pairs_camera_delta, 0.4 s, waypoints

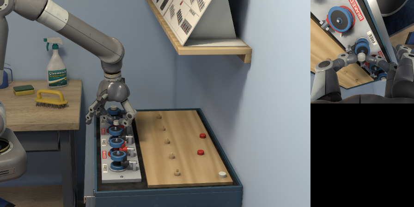R -140 69 1821, 3 88 48, -88 -20 43, 19, tips 0 -24 158, 30 101 173, 0 18 160, -30 100 173. Base. Camera 799, 2 -94 -35

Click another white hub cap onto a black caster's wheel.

position x=-2 y=+0 z=+2 rotation rx=+0.1 ry=-0.1 rz=+0.2 grip=-14 thumb thumb_x=+0 thumb_y=+3 thumb_z=-1 index index_x=+0 index_y=+0 index_z=+0 middle middle_x=+0 middle_y=-4 middle_z=-2 ring ring_x=+0 ring_y=+0 ring_z=+0 | base forward=+0 left=+0 turn_left=+0.0
